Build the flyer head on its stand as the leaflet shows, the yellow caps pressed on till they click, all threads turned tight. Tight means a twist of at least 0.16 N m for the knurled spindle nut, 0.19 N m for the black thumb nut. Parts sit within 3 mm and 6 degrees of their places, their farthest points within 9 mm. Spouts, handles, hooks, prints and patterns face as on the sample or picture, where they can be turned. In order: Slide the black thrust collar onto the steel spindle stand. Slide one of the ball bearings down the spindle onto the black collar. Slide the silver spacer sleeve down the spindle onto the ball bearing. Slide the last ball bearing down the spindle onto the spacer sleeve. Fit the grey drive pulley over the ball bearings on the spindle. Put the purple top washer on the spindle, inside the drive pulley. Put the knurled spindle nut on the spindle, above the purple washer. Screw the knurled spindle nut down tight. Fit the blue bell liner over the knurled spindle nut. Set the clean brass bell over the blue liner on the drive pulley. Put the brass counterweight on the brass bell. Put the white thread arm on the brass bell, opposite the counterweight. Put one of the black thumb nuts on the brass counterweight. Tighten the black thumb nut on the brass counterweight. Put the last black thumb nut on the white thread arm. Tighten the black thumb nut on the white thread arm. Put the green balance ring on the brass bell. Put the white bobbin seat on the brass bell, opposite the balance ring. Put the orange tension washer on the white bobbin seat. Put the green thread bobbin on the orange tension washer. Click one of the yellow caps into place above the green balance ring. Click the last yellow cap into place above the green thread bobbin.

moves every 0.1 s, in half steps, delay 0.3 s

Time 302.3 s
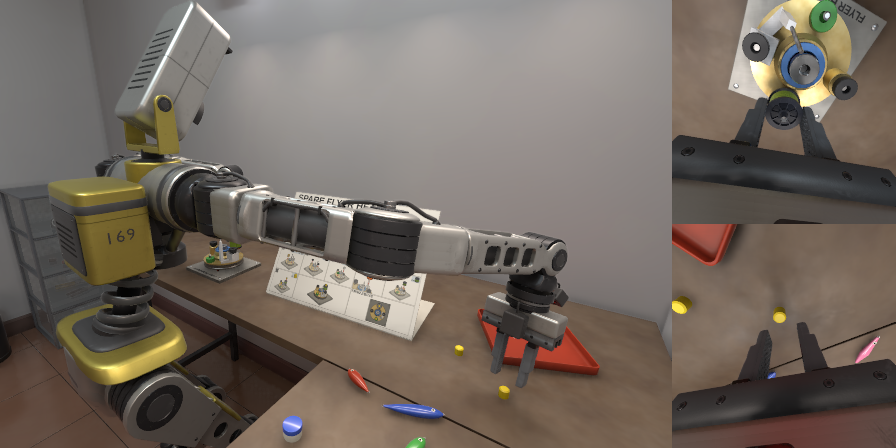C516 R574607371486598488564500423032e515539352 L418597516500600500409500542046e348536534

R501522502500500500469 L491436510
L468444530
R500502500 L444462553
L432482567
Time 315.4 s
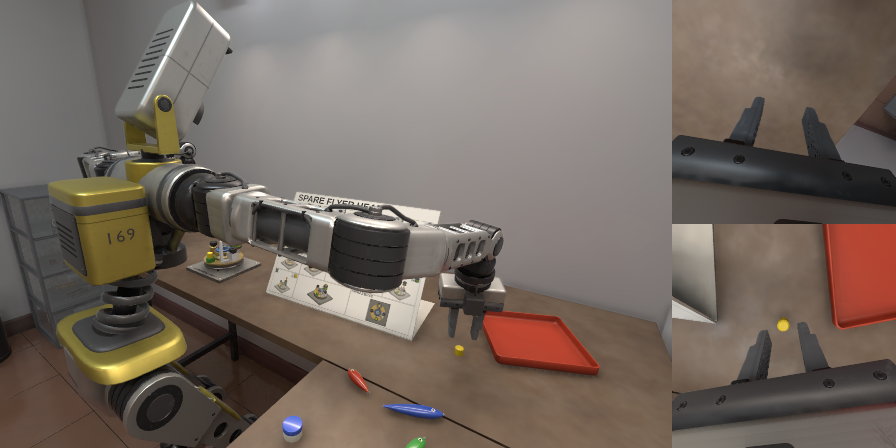C516 R565605400503599516598500482033e510539344 L361583571500600500409500542046e315536516

R499540504
R499532504
R501522502
hold
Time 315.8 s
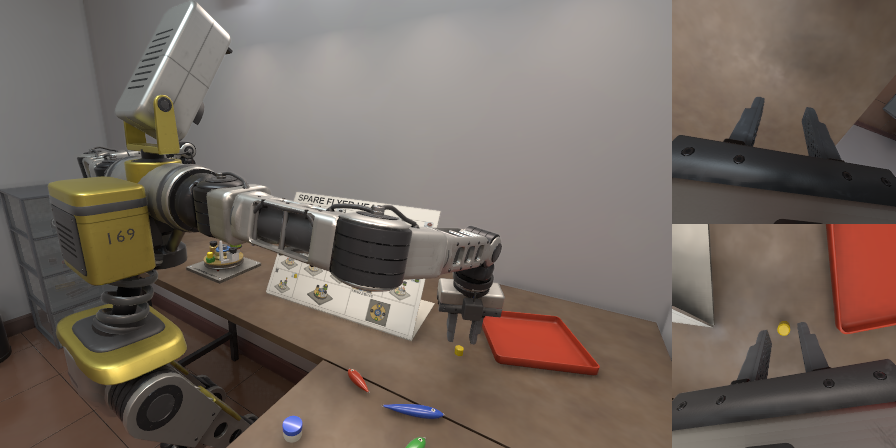C516 R565611401503599516598500482033e511539346 L361583571500600500409500542046e315536516

R500502500
hold
R499500498500500500467
hold
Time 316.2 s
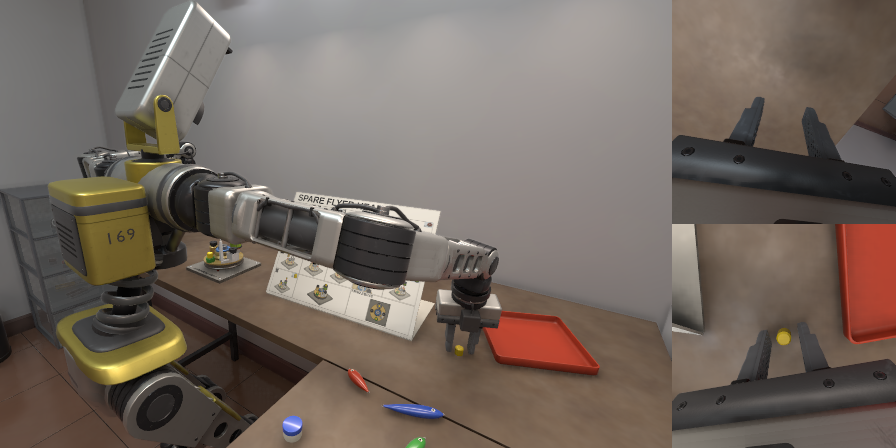C516 R565615401503599516598500482033e512539346 L361583571500600500409500542046e315536516

R500500500
hold
hold
hold
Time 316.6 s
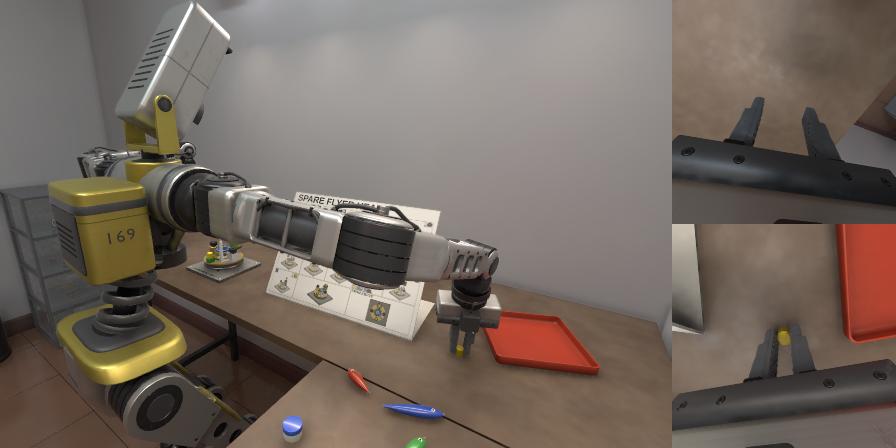C516 R565615401503599516598500482016e512539346 L361583571500600500409500542046e315536516

R500486500
R496470501
R480452511
R459440522
R436442534
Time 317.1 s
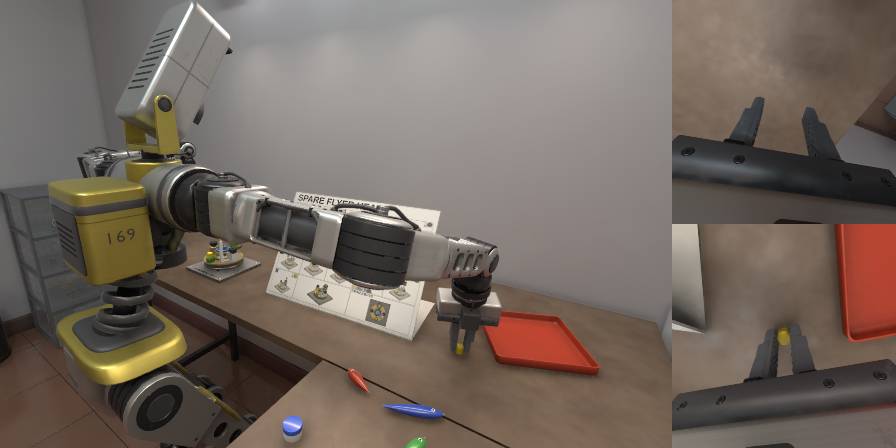C516 R565611401503599517598500482016e511539346 L361583571500600500409500542046e315536516

R418452545
R410458547
R408460548e494504496
R408460548e501504504
